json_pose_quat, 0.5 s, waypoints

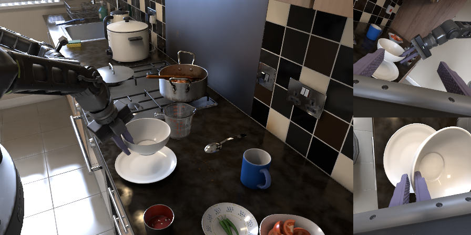R 493 -74 1022, 37 10 -93, 89 27 38, 13. L 419 189 1158, 31 -95 -7, -88 -32 36, 110. Camera 322 -745 1545, 37 77 -53, 90 -44 0
{"right": {"position": [0.493, -0.074, 1.022], "rotation": [0.118, 0.586, 0.787, 0.153], "gripper": 0.013}, "left": {"position": [0.419, 0.189, 1.158], "rotation": [0.493, 0.660, -0.314, 0.472], "gripper": 0.110}}

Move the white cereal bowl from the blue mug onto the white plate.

{"right": {"position": [0.488, -0.070, 0.966], "rotation": [0.118, 0.584, 0.788, 0.157], "gripper": 0.000}, "left": {"position": [0.419, 0.188, 1.158]}}
